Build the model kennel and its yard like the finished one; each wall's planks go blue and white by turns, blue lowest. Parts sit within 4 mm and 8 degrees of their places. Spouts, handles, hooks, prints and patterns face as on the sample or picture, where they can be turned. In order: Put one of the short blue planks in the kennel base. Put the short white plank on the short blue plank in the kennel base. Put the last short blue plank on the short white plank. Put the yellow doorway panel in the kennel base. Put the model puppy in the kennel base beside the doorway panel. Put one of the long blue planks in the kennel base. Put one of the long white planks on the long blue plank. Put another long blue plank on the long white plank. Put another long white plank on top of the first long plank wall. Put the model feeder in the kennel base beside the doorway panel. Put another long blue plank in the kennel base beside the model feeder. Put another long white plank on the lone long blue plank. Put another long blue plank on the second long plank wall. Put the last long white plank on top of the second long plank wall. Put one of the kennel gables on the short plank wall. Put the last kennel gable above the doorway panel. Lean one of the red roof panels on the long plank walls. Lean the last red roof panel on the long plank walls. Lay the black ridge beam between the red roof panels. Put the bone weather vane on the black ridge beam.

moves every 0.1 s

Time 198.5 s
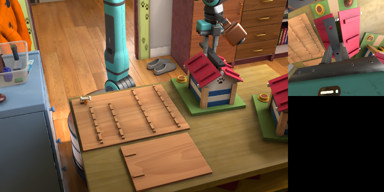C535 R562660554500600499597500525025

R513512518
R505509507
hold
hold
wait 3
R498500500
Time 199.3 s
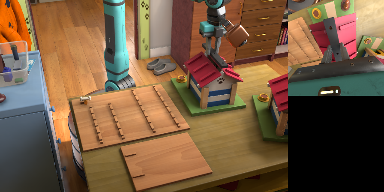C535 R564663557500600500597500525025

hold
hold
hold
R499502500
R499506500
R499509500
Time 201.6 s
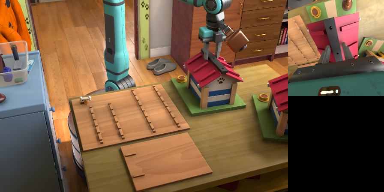C535 R564668557501600500596499528038

R492473500500497500500
R483471498500495500500
R466476496500490500500
R451484493500485500488
R440493492500482500500
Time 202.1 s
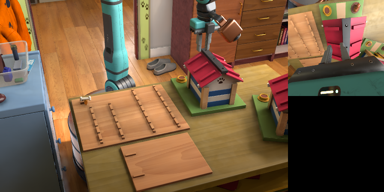C535 R552658555501600500591499541026

R436499492500480500500
R435504492500480501500
R435506491499480501500
R436508491499480501500
R436510491499480500500
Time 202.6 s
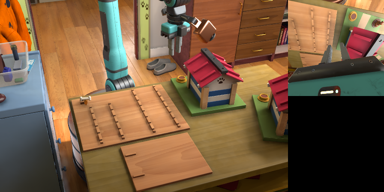C535 R526660550501600500576499565026

R437512492500480501500
R437513491500481501500
R437514492500481501500
R437514491500481501500
R437515492499481501500
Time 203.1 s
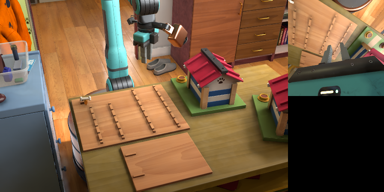C535 R498666546501600501553499585026

R437517491499481501500
R438519492499481501500
R438520492500481501500
R439520492500481501500
R439522491500481501500
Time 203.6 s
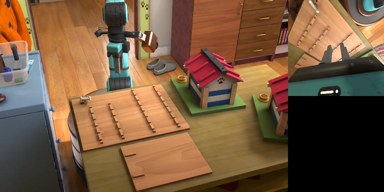C535 R468675541501600500523500597026

R440524491500481501500
R441526492500482501500
R442529492500482501500
R445531492500483501500
R453533493500486501500
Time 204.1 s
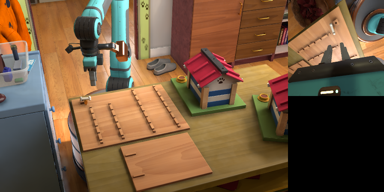C535 R443688537501600500495500600026

R463533495500489501500
R476528497500493501500
R487521499
R495512500
R499505501
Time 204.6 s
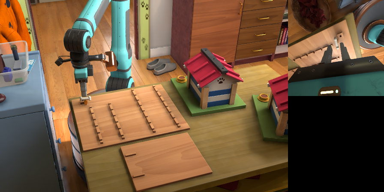C535 R434698536500600500487500599026

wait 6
R501499501
hold
hold
hold
R500506502
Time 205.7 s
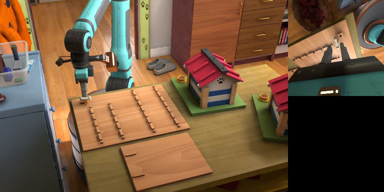C535 R435698536500600500487500599026

R500513503
R500522503
R500524502
R500522502499499500500
R500515501
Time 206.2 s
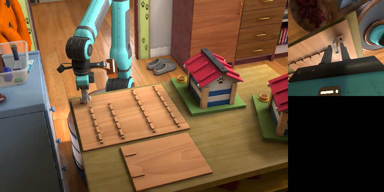C535 R435707536500600500487500599026

hold
R500502501500500500500
hold
R500499501500500500474
hold
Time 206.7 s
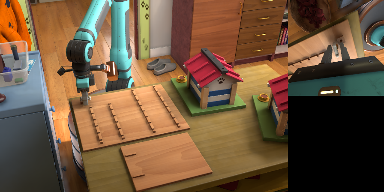C535 R435709536500600500486500599016

hold
hold
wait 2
R500490501
R502480501
R511465503
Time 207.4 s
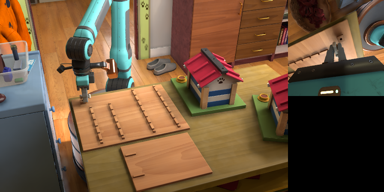C535 R435705536500600500486500599013

R523457504
R538453505500499500500
R549457506
R556461507500498500500
R559465507
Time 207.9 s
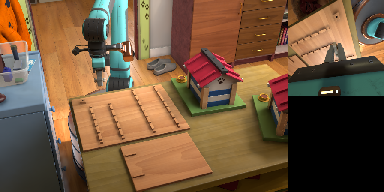C535 R451688538499600500485500599013

R561468507500498499500
R562470507
R563472507500498499500
R564473507500498499500
R564475507500498499500
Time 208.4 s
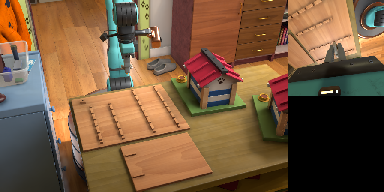C535 R481674542499600500483500598013

R564476507500498499500
R565478507
R566479508501498499500
R566480507
R566480508500498499500
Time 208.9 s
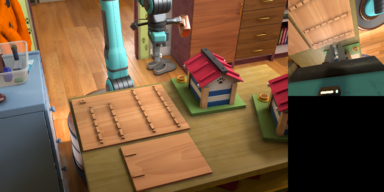C535 R510664545499600500480500598013

R566482507500498499500
R567483508500498499500
R567485507501498499500
R568486507500498499500
R568489507500498499500
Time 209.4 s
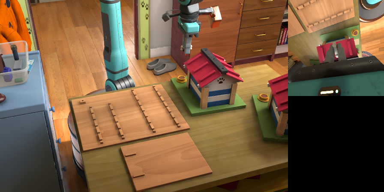C535 R540657549499600500477500597013

R568492508500498499500
R563498507
R556504506
R539510504500499499500
R523513503
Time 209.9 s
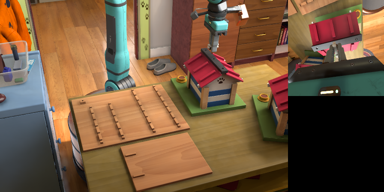C535 R564658552499600500476500597013

R509510501
hold
hold
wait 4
R498499500
hold
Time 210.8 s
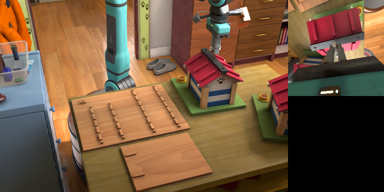C535 R566660552500600500475500597013

hold
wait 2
R499501500
R499503500
R498506500
R498506500
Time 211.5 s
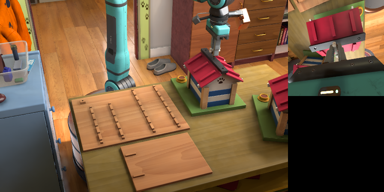C535 R565662551500600500475500597013

R499506500
R499505500
R499506501
R499506501
R499504501
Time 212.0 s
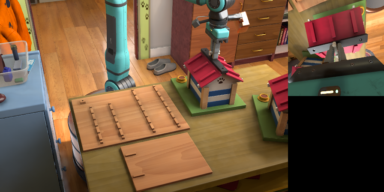C535 R565665551500600500475500597013

hold
hold
hold
R499499501500500500518
hold
hold
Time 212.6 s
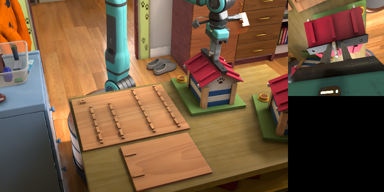C535 R565665551500600500475500597031

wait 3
R499493500
R499487500
R499479500
R499474501
R499466501
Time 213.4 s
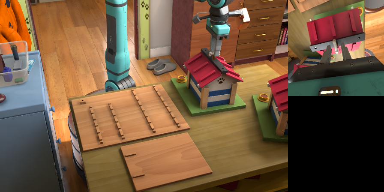C535 R565660551500600500475500597031

R497461500
R488461496
R478466491
R466476487
R461485485
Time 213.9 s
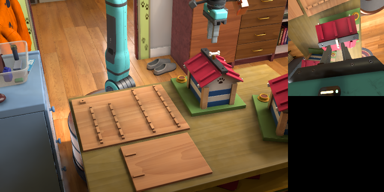C535 R559645549500600500475500597031

R466492487
R475496490500500500500
R487498495
R494499498
R498499501
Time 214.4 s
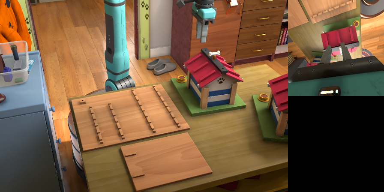C535 R549643544500600500475500597031

hold
hold
hold
hold
hold
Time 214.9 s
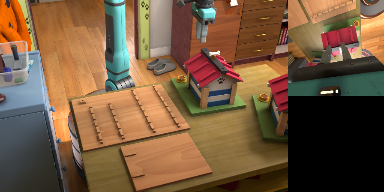C535 R549643544500600500475500597031

hold
hold
hold
hold
hold
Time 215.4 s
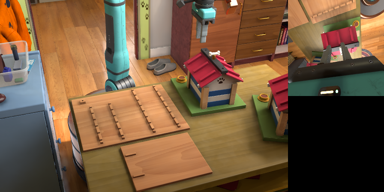C535 R549643544500600500475500597031

done
